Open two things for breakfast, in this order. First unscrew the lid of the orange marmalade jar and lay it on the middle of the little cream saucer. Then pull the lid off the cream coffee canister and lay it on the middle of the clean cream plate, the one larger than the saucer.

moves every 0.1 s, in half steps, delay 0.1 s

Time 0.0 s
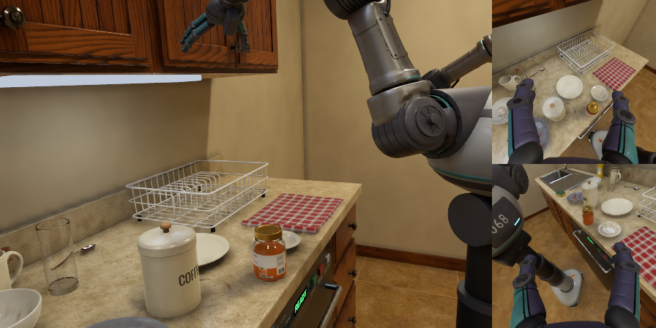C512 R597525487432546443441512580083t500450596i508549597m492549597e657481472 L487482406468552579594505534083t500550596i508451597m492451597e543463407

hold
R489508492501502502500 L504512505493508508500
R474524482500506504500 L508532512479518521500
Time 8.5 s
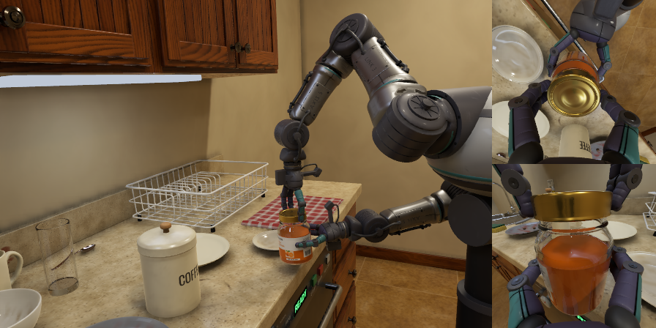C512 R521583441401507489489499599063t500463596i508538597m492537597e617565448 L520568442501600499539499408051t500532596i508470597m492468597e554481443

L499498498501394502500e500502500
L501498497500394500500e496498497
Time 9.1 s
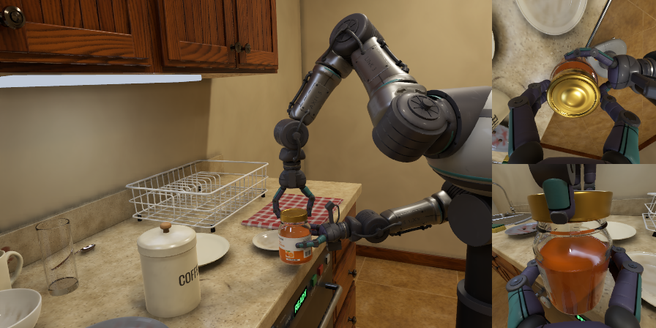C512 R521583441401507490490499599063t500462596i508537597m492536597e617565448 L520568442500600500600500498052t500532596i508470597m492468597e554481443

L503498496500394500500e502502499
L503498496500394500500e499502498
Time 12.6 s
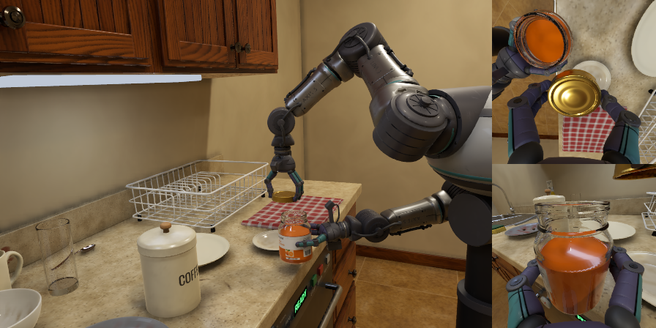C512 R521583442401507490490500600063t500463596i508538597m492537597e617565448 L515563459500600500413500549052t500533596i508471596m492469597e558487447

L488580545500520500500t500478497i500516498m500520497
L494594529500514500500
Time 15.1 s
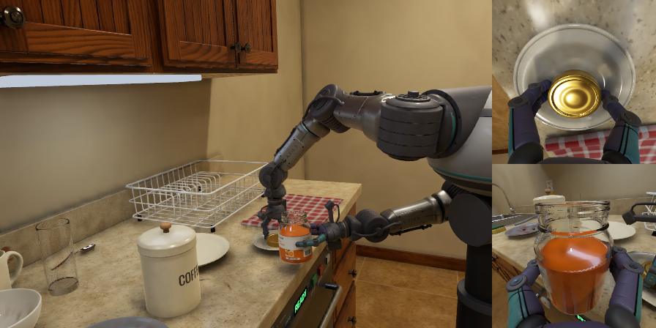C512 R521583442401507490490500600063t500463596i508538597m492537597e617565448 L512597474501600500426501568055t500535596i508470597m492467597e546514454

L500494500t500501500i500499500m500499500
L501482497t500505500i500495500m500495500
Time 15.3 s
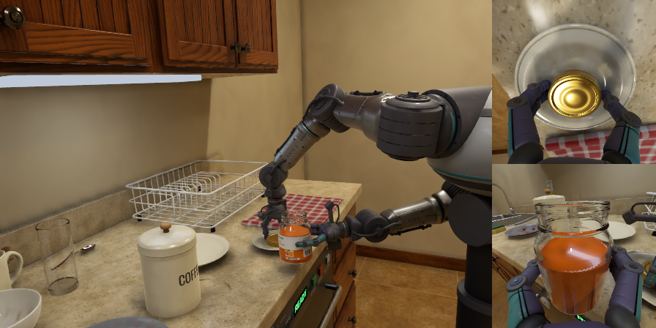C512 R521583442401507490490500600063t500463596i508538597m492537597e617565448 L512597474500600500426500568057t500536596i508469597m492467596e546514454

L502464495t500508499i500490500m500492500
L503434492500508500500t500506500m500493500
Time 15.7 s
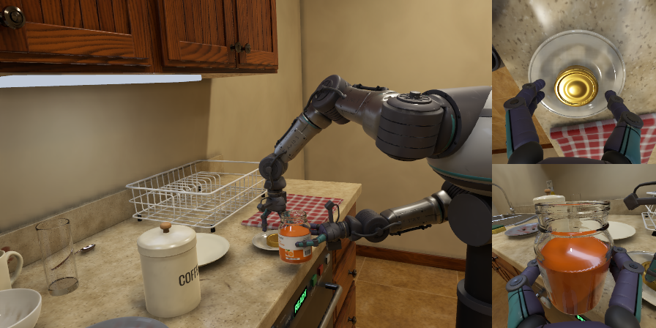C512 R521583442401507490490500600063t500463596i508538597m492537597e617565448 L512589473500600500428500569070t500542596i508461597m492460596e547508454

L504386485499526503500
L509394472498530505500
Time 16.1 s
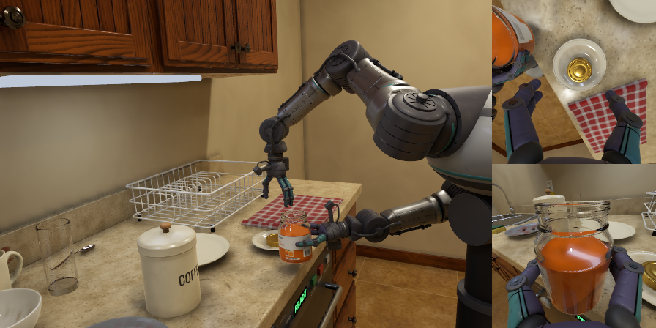C512 R521583442401507490490500600063t500463596i508538597m492537597e617565448 L513566469498600499442499582072t500542596i508458597m492459596e555491449

L529470417491548537500e552430446
L534490408488552544500e561450456
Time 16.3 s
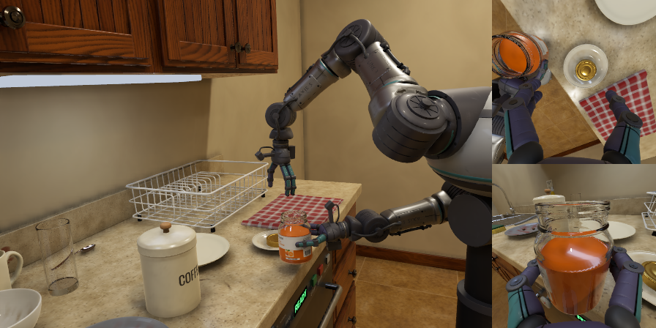C512 R521583442401507490490500600063t500463596i508538597m492537597e617565448 L515559462491600498455497589072t500542596i508458597m492459596e558482444

L534504408484548541500
L523520427486534531500
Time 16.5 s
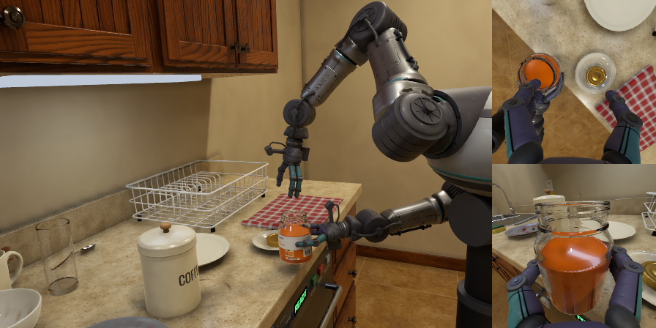C512 R521583442401507490490500600063t500463596i508538597m492537597e617565448 L518558453475597498474495596072t500542596i508458597m492459596e565476439

L513534452489520519500
L501542475495508509500
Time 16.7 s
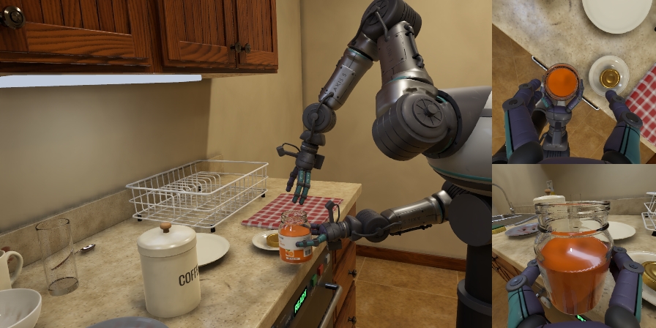C512 R521582442401507490490500600063t500463596i508538597m492537597e617565448 L521559445463593497488498599072t500542596i508458597m492459596e568474436

L498544490499502503500
L496538497
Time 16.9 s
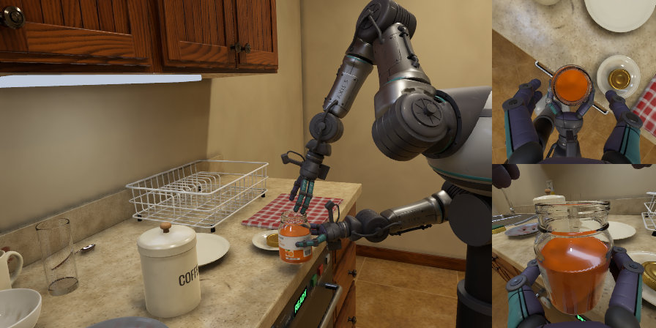C512 R521583442401507490490500600063t500463596i508538597m492537597e617565448 L521564442459591497492500600072t500542596i508458597m492459596e565476438

L497526499
L498514501
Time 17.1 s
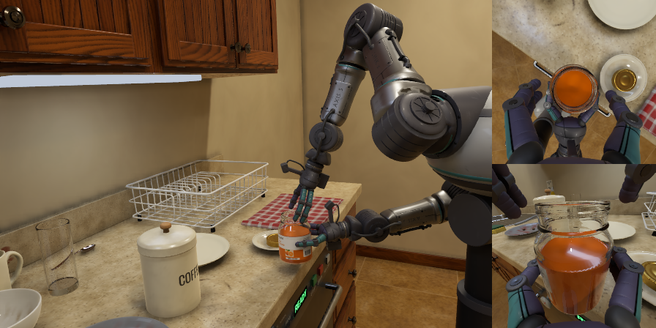C512 R521583442401507490490500600063t500463596i508538597m492537597e617565448 L521568442459591497492500600072t500542596i508458597m492459596e560478440

L500504500
hold
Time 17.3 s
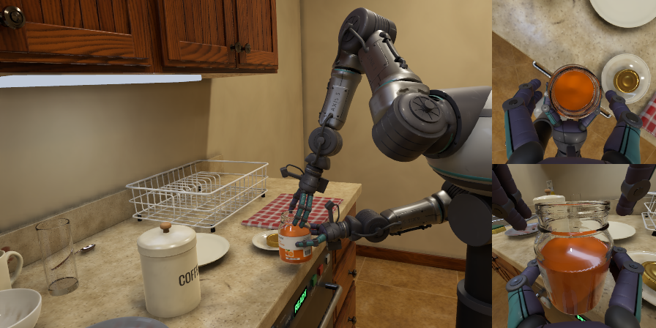C512 R521583442401507490490500600063t500463596i508538597m492537597e617565448 L520570442459591497492500600072t500542596i508458597m492459596e558479441

hold
Lt500497500i500502500m500503500
Lt500494500i500506500m500506500
Lt500491500i500509500m500509500
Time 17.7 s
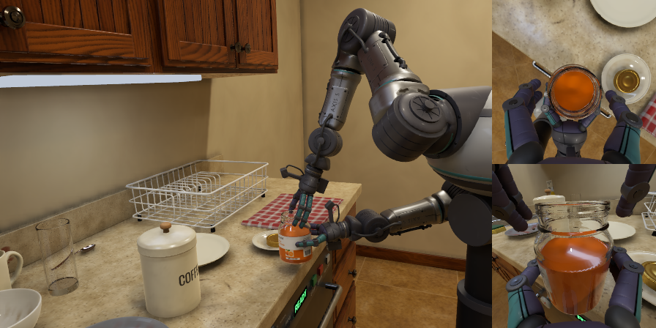C512 R521583442401507490490500600063t500463596i508538597m492537597e617565448 L520570442459591497492500600071t500542596i508459597m492459596e558479441

Lt500490500i500511500m500511500
Lt500492500i500511500m500512500
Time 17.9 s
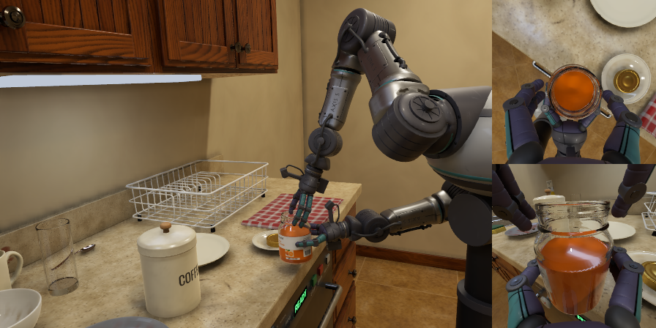C512 R521583442401507490490500600063t500463596i508538597m492537597e617565448 L520570442459591497492500600062t500537596i508463597m492464596e558479441

Lt500494500i500512500m500512500
Lt500502500i500502500m500503500
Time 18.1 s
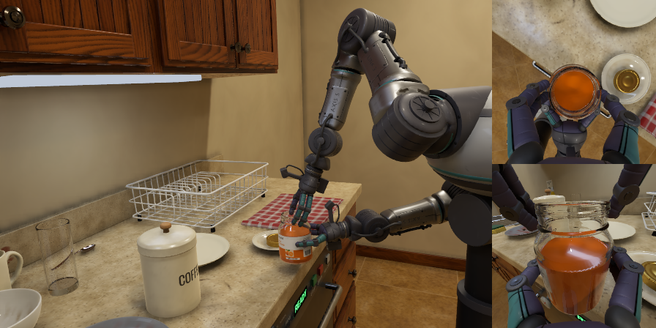C512 R521583442401507490490500600063t500463596i508538597m492537597e617565448 L520570442459591497492500600052t500533596i508470597m492469596e558479441

Lt500492501i500506500m500509500
Lt500482499i500512499m500514499
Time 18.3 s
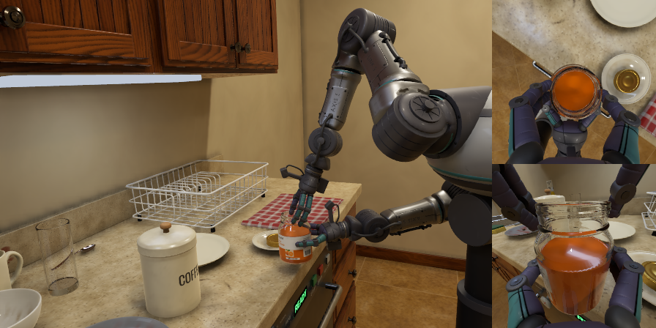C512 R521583442401507490490500600063t500463596i508538597m492537597e617565448 L520570441459591497492500600052t500534596i508472597m492470597e558479441

Lt500480498i500513498m500516498
Lt500478496i500518497m500520497
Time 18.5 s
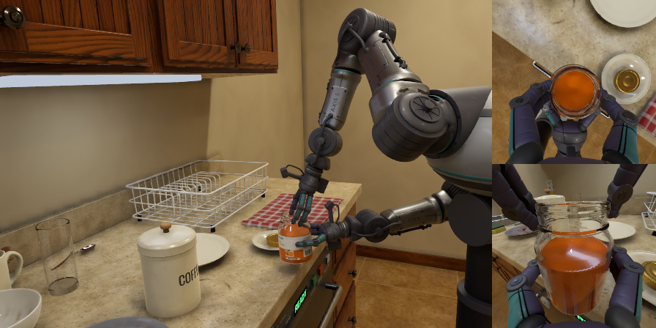C512 R521583442401507490490500599063t500463596i508538597m492537597e617565448 L520570441459591497492500600049t500532597i508472597m492471597e558479441

Lt500477495m500521496
Lt500478495i500519496
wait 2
R502498499t500521499i500483500m500483500
Rt500499500i500500501m500500501
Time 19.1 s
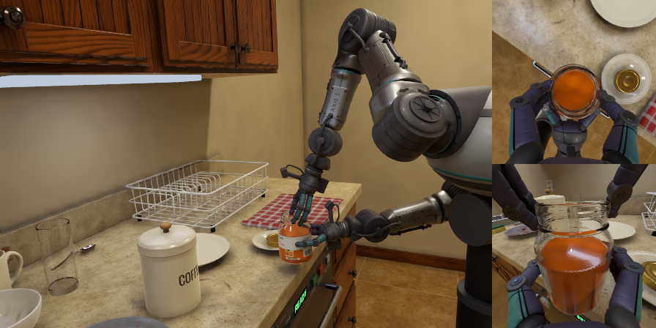C512 R521583442401507490490500600063t500463596i508538597m492537597e617565448 L520570441459591497492500600048t500531596i508472597m492471597e558479441

R504498500i500501500m500501500
Rt500499500
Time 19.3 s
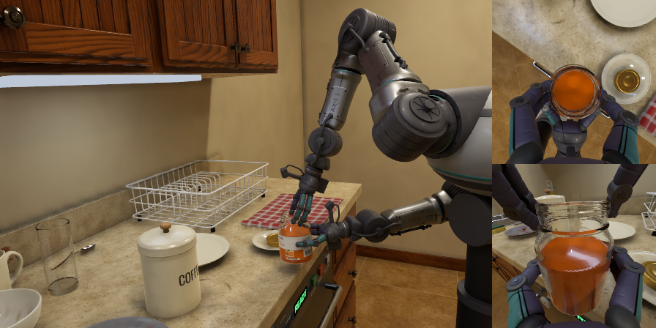C512 R521583442401507490490500600065t500462596i508539597m492538597e617565448 L520570441459591497492500600048t500531596i508472597m492471597e558479441

R504498500i500499500
R506500499t500499500i500501500m500500501 L497498499
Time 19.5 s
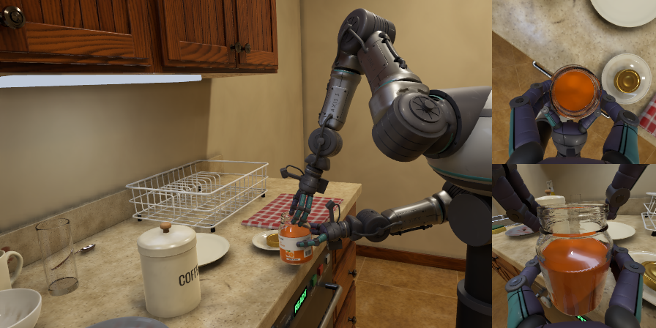C512 R521582442401507490490500600068t500461596i508541597m492540597e617565448 L520570441459591497492500600048t500531596i508472597m492471597e558479441

R521498501t500495500i500504500m500504500 L481498493
R539494503t500491500i500508500m500509500 L463498487
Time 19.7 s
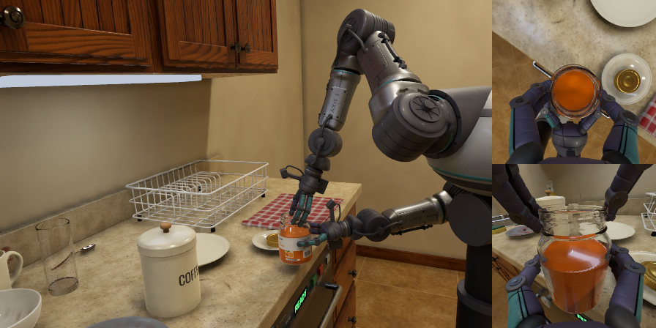C512 R522582442401507490490500600068t500461596i508541597m492540597e618566448 L520570441459591497492500600048t500531596i508472597m492472597e558479441

R558488506t500490500i500508500 L442500481
R570486507i500505500 L434502478
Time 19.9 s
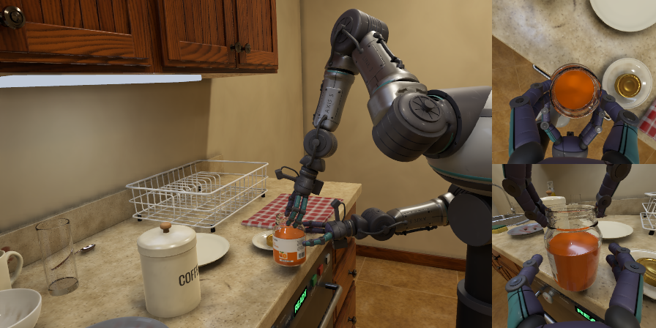C512 R525582442401507490490500600076t500456596i508545597m492544597e622568449 L516570440459591497492500600048t500531596i508472597m492472597e553479441

R575486509t500497500i500501500 L451512481
R574486507 L472522489
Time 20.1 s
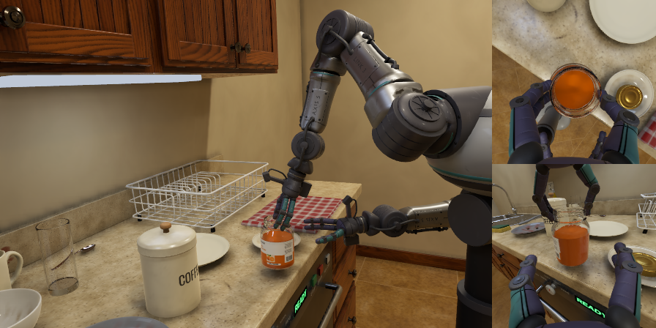C512 R533580443401507490490500600083t500450596i508550596m492549597e630571449 L509571438459591497492500600048t500531596i508473597m492472597e545479439

R561488507 L491522495
R544490504 L499518498
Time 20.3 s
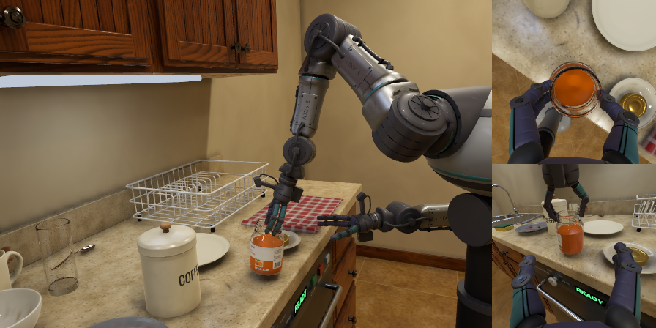C512 R540579444401507490490500600083t500450596i508549597m492549597e638573450 L506574437459591497492500600047t500531596i508473597m492472597e540481438

R523494502 L502512499
L500506500
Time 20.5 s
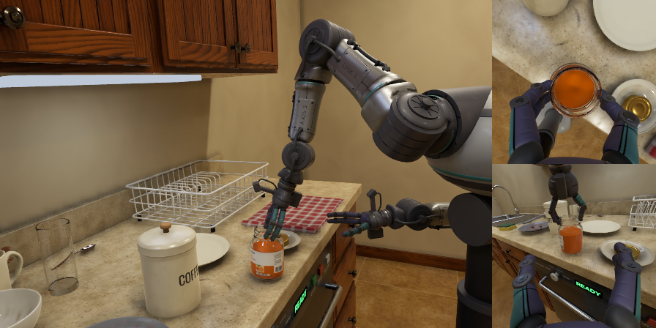C512 R545578444401507490490500600083t500450596i508549597m492549597e643573451 L505576437459591497492500600047t500531596i508473597m492472597e538483439

L502504499
R500500500
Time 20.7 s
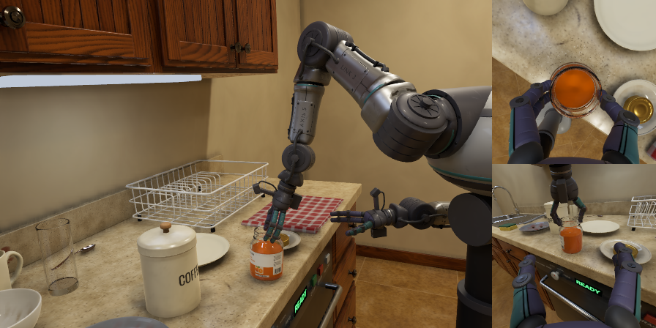C512 R546577444401507490490500600083t500450596i508549597m492549597e644573451 L505576436459591497492500600047t500531596i508473597m492472597e538484439

hold
hold
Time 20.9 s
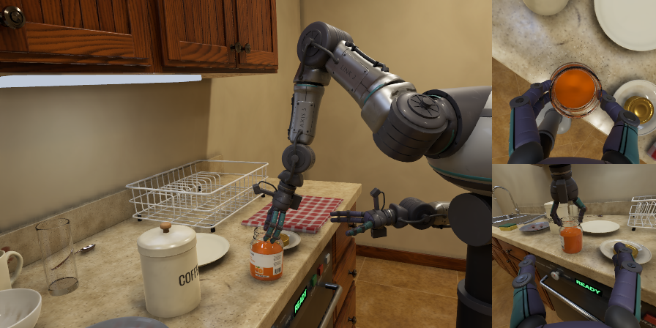C512 R546578444401507490490500599083t500450596i508549597m492549597e644573451 L505576436459591497492500600047t500531596i508473597m492473597e537484439

hold
R500500500
R500502500
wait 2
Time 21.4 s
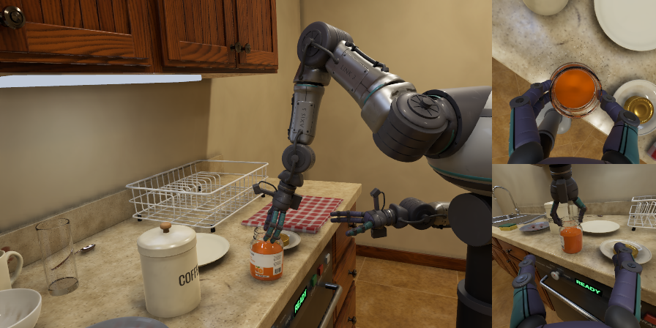C512 R546578444401507490490500599083t500450596i508549597m492549597e644573451 L505576436459591497492500600047t500531596i508473597m492473597e537484439

hold
L501500502t500488499i500509499m500509499
Lt500501500i500501500m500500501
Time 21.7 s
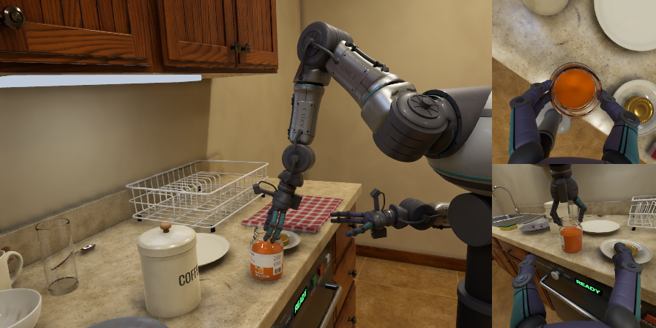C512 R546578444401507490490500599083t500450596i508549597m492549597e644573451 L505576436459591497492500600047t500531596i508473597m492473597e537484439

Li500499500m500499500
L502502499t500501500
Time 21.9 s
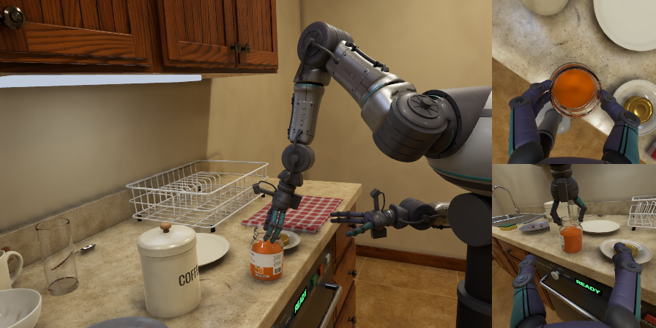C512 R546578444401507490490500599083t500450596i508549597m492549597e644573451 L505576437459591497492500600050t500533596i508471597m492471597e538484439

L502500499i500499500m500500499
L502496499t500501500m500499500
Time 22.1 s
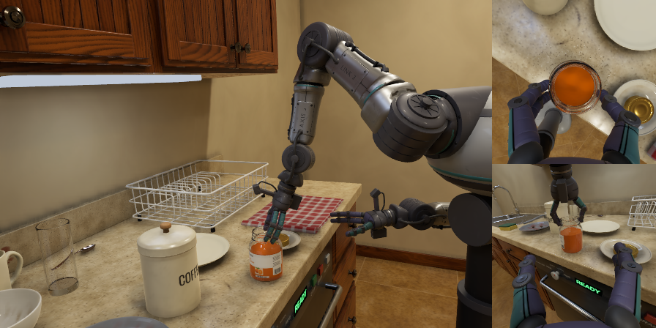C512 R546578444401507490490500599083t500450596i508549597m492549597e644573451 L505577436459591497492500600051t500533596i508470597m492471597e538484439

L500482500t500505500i500496500m500495500
L498464501500502500500t500507500i500492500m500491500
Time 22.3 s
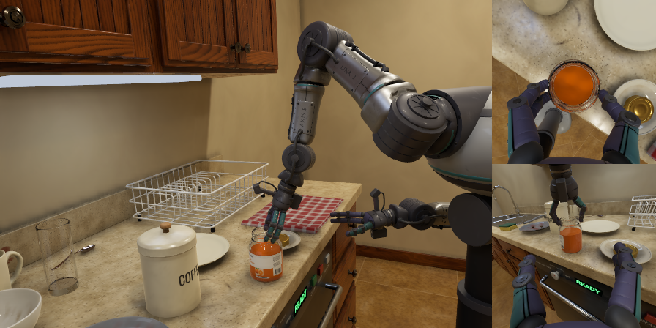C512 R546578444401507490490500599083t500450596i508549597m492549597e644573451 L506576436459591497492500600053t500533596i508468597m492470597e538484439

L492434497500506500500t500510500i500488499m500489500
L481410489500512500500t500506500i500492500
